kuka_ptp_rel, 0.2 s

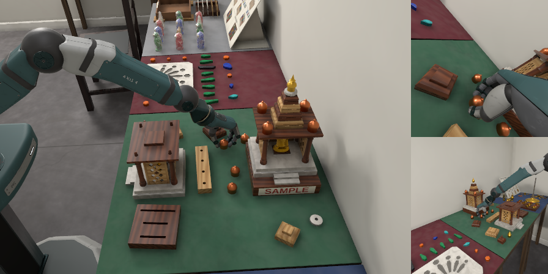R joints -13 49 79 15 0, 736 167 34, 0 0 -100, 98 22 0, 21, tips 15 28 124, 24 65 125, 6 65 125. Torso joints 574. Base. Camera 685 -630 766, -1 75 -66, 100 -2 -4

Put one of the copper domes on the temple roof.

PTP_REL {A1 0.19, A2 -4.00, A3 0.03, A4 3.99, A5 -0.15}
GRIP(6.6)
